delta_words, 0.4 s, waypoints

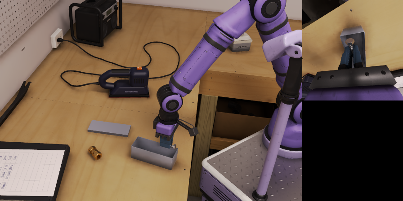R 95 896 1066, 1 100 -1, -38 -1 -93, 8. Camera 986, 3 56 83, 100 -5 0

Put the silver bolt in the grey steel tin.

R left 3 down 16 near 5 tipaway 0 close 7
